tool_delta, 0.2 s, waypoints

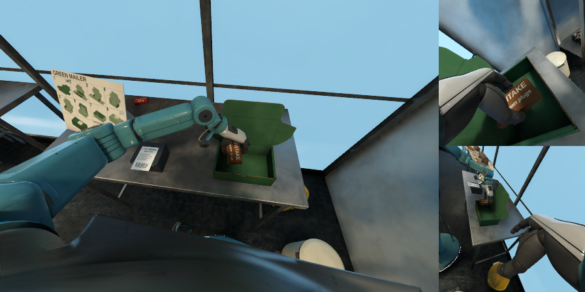R 532 234 154, -22 97 -15, -56 0 83, 47, tips 11 2 123, 21 96 126, 4 32 70. L 57 475 331, 0 100 0, -100 0 -6, 50, tips 15 -14 125, 21 -78 125, 4 -79 125. Base. Head 11 53. Camera 596, 0 80 60, 100 0 0

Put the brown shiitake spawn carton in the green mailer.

R500500500500500500499t500500500i500500500m500501500 L511443512501500515485t501487498i500509499m500505499
